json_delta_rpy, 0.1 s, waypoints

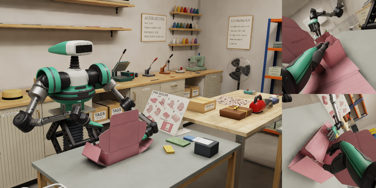R 448 -130 129, 27 6 -96, 3 100 7, 37, tips 15 19 125, 24 71 125, 6 72 126, -10 41 61, -22 40 55. L 448 115 8, -16 -48 -86, 3 87 -49, 30, tips 56 -104 75, 27 -144 97, 4 -154 102, -17 -144 97, -40 -123 85. Base. Camera 1655 -1031 726, -68 70 -21, 72 70 1

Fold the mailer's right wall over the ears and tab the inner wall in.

{"right": {"position": {"x": -1.8, "y": -11.3, "z": 15.7}, "rotation": {"roll": 3.8, "pitch": 6.2, "yaw": 1.0}, "grip": 0.56, "thumb": {"thumb_x": 0.1, "thumb_y": -8.9, "thumb_z": 0.0}, "index": {"index_x": 0.0, "index_y": 8.9, "index_z": 0.4}, "middle": {"middle_x": 0.0, "middle_y": 8.2, "middle_z": -0.1}, "ring": {"ring_x": -0.1, "ring_y": 0.1, "ring_z": 1.5}, "little": {"little_x": 0.1, "little_y": 0.1, "little_z": 1.1}}, "left": {"position": {"x": -2.6, "y": -0.2, "z": -7.6}, "rotation": {"roll": 0.3, "pitch": 0.8, "yaw": 0.2}, "grip": 0.32, "thumb": {"thumb_x": -0.4, "thumb_y": 0.2, "thumb_z": 0.7}, "index": {"index_x": 0.0, "index_y": 0.7, "index_z": 0.5}, "middle": {"middle_x": 0.1, "middle_y": 0.0, "middle_z": 0.0}, "ring": {"ring_x": 0.1, "ring_y": 0.0, "ring_z": -0.1}, "little": {"little_x": 0.3, "little_y": 0.2, "little_z": 0.4}}, "base": {"forward": 0.0, "left": -0.2, "turn_left": 0.0}}
